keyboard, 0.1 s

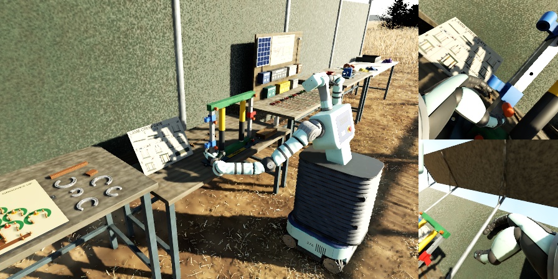R 795 416 1998, -88 47 -9, -47 -88 8, 33, tips 13 16 104, 20 62 105, 5 62 105. L 9 767 1525, 28 0 96, 96 7 -27, 50, tips 13 -8 105, 21 -71 105, 5 -70 105. Base. Camera 883, -1 41 91, 100 2 0

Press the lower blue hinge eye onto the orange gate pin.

L> d2 r1 w7
